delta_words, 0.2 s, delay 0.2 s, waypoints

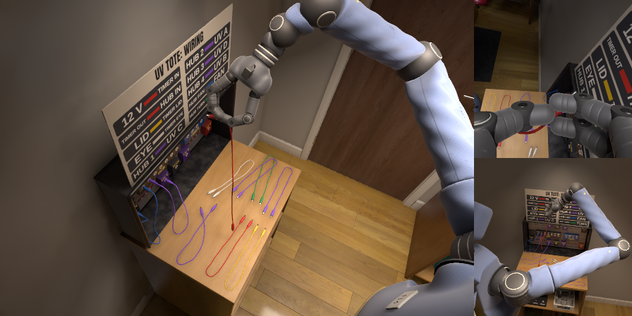R -7 572 563, -54 72 -43, -79 -27 55, 0, tips 0 -9 158, 15 5 159, -15 8 160. Base. Camera 1132, 5 79 61, 100 -7 0

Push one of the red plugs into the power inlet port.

R down 1 tipaway 0t500502498i500499499m500498499 B500500500
